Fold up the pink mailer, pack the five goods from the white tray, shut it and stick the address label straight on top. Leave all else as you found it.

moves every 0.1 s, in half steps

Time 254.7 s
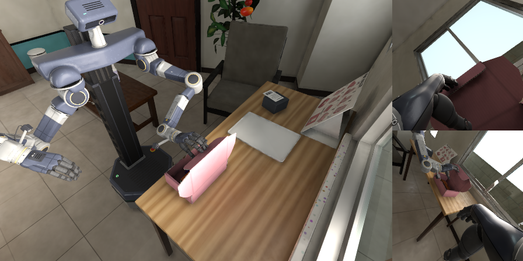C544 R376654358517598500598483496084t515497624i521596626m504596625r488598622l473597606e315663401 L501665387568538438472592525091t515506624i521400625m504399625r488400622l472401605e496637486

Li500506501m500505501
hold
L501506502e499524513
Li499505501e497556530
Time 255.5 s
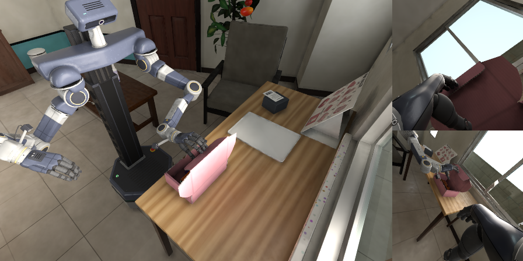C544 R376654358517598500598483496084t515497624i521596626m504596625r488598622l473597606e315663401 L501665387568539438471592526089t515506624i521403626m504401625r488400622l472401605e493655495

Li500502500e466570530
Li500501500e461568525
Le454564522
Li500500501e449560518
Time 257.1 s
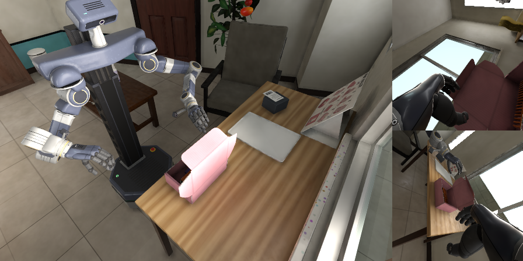C544 R411657365536589472592472529058t515511625i521584626m504584625r488585622l472587609e328673400 L506657420551546427522575562058t515488625i521416626m504415625r487414622l472414609e493652549

R598510528469478483500 L512506586548522479500t500503500i500500499m500501500e508356578
R600510527467478484500 L514506585548520479500i500499500e490372565
R600512525467478486500 L514504583550520479500t500507500
R598512526469478485500e538514496 L512504584548520479500
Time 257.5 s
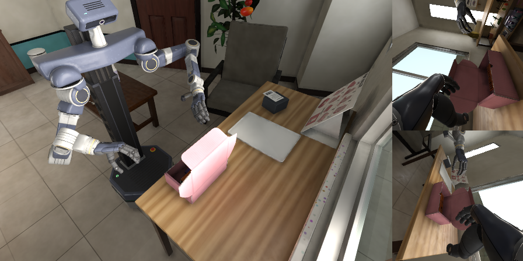C544 R434659370551576459582473551059t515510625i521584626m504584625r488585622l472587609e338678400 L510659439549563440543542580059t515490625i521416626m504415625r487415622l472414609e492624564

R589510522471480485500e534510495 L512504576545518482500
R551506513483488490500 L507502544526512489500
L501498512
hold
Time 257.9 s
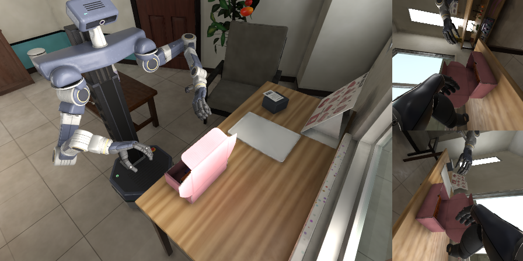C544 R444660373558568456576474560060t515510625i521584626m504584625r488585622l472587609e342680399 L511660447550568447551526582060t515490625i521416626m504415625r487415622l472414609e487616570

R498500499
hold
hold
R498500499
hold
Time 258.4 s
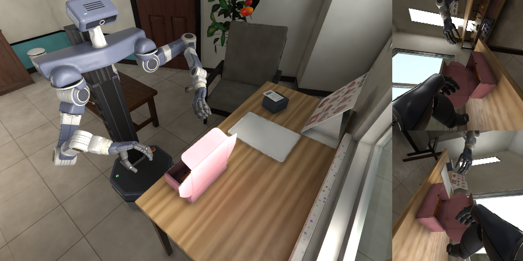C544 R444660372558568456576474560060t515510625i521584626m504584625r488585622l472587609e342680400 L511660447550568447551526582060t515490625i521416626m504415625r487415622l472414609e487616570

hold
R501500496496498499500t500501500m500499500r500499500l500498500 L503500495499502496500t500499500m500501500r500501500l500501500
R525506477481484491500t500504500i500496500m500495500r500495500l500495500 L524504473493516481500t500496500i500504500m500505500r500505500l500504500e516562481
R550510456466470480500 L544508449484530463500l500504500e519636462
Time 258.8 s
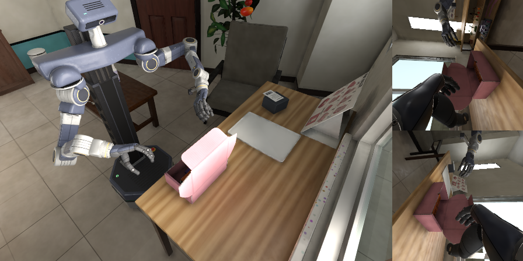C544 R448661369565561454569477568055t515512625i521583626m504582625r488582622l472584609e343680399 L515660443552561440561524576055t515488625i521418626m504418625r487418622l472416609e489622568

R560512445458466476500i500496500 L558514439480534456500i500504500e512662443
R561512442458466474500t500509499i500496499m500498499 L560514439480536456500t500492499i500504499m500502499
R559512443458464474500t500501500i500499500m500499500 L556512440480536456500t500499500i500501500m500501500
R560512445458466476500 L556512440482534457500
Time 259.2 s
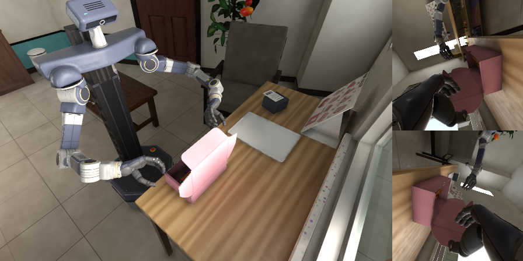C544 R463663356586533461544491589047t515517624i521579625m504579625r488580622l472582609e351677393 L528663428547533418584510553048t515484624i521421625m504421625r487420622l472418609e491653552

R559508449468472480500m500501500 L555508442485528467500
R560504453480480487500 L551502443490520478500
R559498456490486494500e563448457 L549500444495514489500
R556496462496490499500e562446461 L543496445499510496500
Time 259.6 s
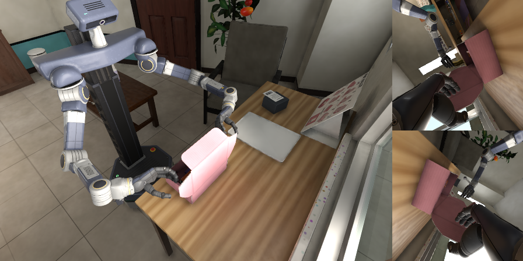C544 R476663347593521470531499595050t515515625i521580626m504580625r488580622l472582609e365668384 L538663416539521410592501540050t515485625i521421626m504421625r487420622l472418609e497655532

R551496480e554460477 L522494451
R542498503500498500500e539478492 L501496458500502500500
R535496522 L485496465
R529498532498502501500 L473498470499496498500
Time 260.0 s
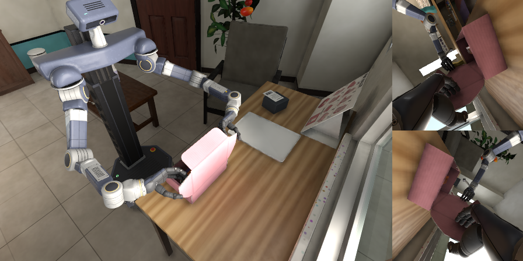C544 R487663347594521472528500596050t515514625i521580626m504580625r488580622l472582609e374663381 L539663404536521409593500537050t515486625i521421626m504421625r487420622l472418609e500651521

R516502529498516501500 L474500480501484498500
R504502522500528500500 L480500493500472500500
R497500521500534500500 L479498499500466500500
R497500521500536500500t501504500 L479498499500464500500t500498500i500501500r500502500l500503500
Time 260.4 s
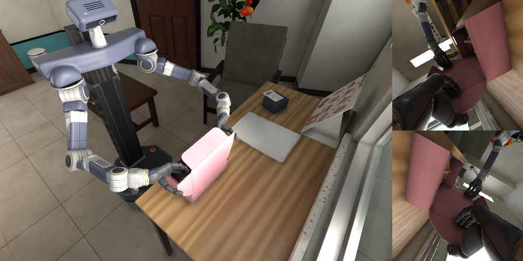C544 R488663350586521453548501588055t515510624i521580626m504580625r488580622l472582609e370670386 L536663403555521419583499556054t515489625i521421626m504421625r487420622l472418609e498654527

R499500521500536500500t501506500e471522516 L479500497500464500500t500492499i500504499m500502499r500506500l500506500
R500500523500536500500 L478500495500464500500t501484498i500507499m500503499
R500500523500534500500t501506500i500498500r500497500l500497500 L476498494498466501500t501477497i500510499m500505499
R502500524501532498500t501516499i500492499m500497500r500494500l500494500e499514513 L471498493498470501500t501482498i500506499m500503500e542340470
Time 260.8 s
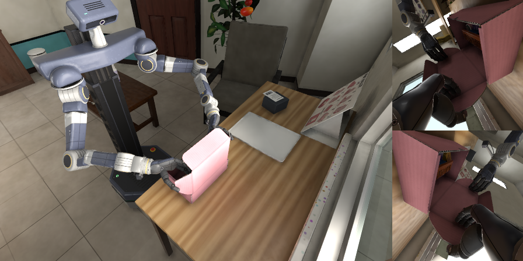C544 R487663353570521432570501572055t515509624i521579626m504580625r488579622l472581609e364674389 L532662403574521436565501576036t515479623i521429625m504425624r487426622l472424609e503640531

R505500526501530498500t502526496i500487498m500494499e518526530 L474500495500470500500t500503501i500493501m500496501r500494500l500494500e525340440
R507500525500528500500t502528495i500488498m500493499e537542554 L485502498502470499500t499512502e508378428
R504500515500518500500t500495501i500507501m500502501r500505500l500504500 L492500500500480500500t499513502e499436451
Rt499484502m500505501 Lt500506500i500498500e499482480
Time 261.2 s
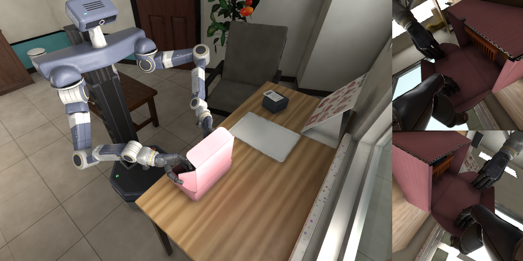C544 R488663356558521421580500560036t515524624i521573625m504576625r488577622l472579609e369680397 L530663402584521450551501586054t514489625i521421626m504421625r487420622l472418609e506614520

Rt500480502l500504500
Rt500489500
Lt500498500
Lt500496500
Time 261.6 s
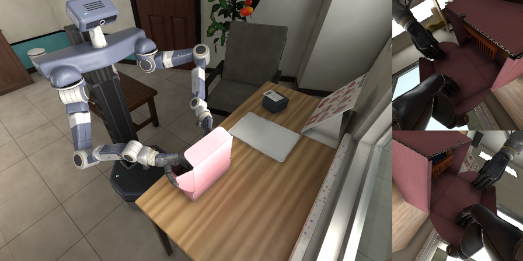C544 R488663356558521421580500560057t515507624i521579626m504579625r488580622l473581609e369680397 L530663403584521450551501586055t515491625i521421626m504421625r487420622l472418609e506614520

Rt500501500 Lt500495500
R499498502t501503500 Lt500495500
R503498518500510500500t501505500 L481498492500490500500t500495500
R505500536500522500500t501506500 L465500484500478500500t500495500
R502500531500520500500t500507500 L470500487501482498500
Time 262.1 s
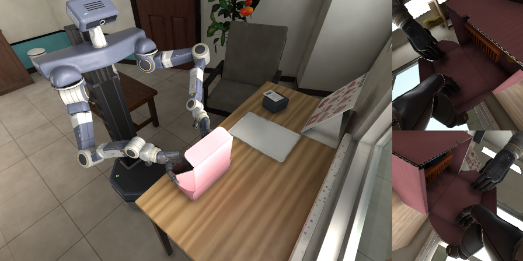C544 R489663359552521417585500553057t515508624i521579626m504579625r488580622l473581609e373683403 L527663401587521456545501590052t515488625i521421626m504421625r487420622l472418609e505610513

Rt500508500 L487500497501492498500t500495499
Rt500508500
Rt500508500
hold
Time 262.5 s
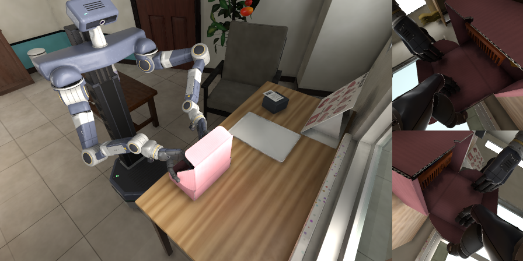C544 R489663360548521415587500550052t515512625i521579626m504579625r488580622l473581609e375685405 L526663401589520459541500591050t515485624i521421626m504421625r487420622l472418609e505609510

Rt500507500
Rt500506499
Lt500498500i500502500m500502500r500502500l500502500
L499498504500506500500t500500501i500505500m500505500r500505500l500505500
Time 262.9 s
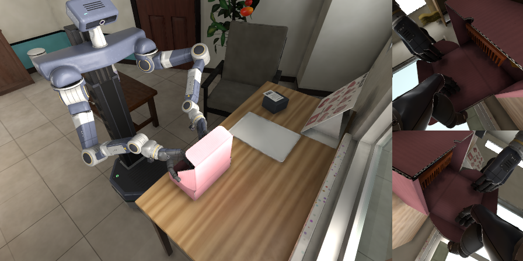C544 R489663360548521415587500550049t515516624i521579626m504579625r488580622l473581609e375685405 L525663401589520459541500591050t515485624i521421626m504421625r487420622l472418609e505609510

L502498508500514500500i500505500l500505500
Rt500503500 L507498513500520500500i500506500m500505500r500505500l500505500
L507498513500522500500t500499500i500506500m500505500r500505500l500505500
Rt500502500 L507500511500520500500t500500499i500506500m500505500r500505500l500505500e503536545
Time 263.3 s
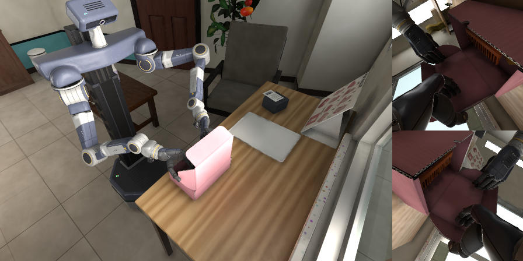C544 R489663360549521415587500550048t515516624i521579626m504579625r488580622l473581609e375685405 L526663402583521448554500584044t515487625i521428626m504427625r487427622l472425609e506614520

L506500509500518500500i500506500m500505500r500505500l501505500e501542537
Rt500502500 L502498508500514500500t500499500i500506500m500505500r500505500l501505500e501546535
L500498506500510500500i500506500m500505500r500505500l500505500e497546530
Rt501501500 L497498505498510501500i500506500m500505500r500505500l500505500e496550524
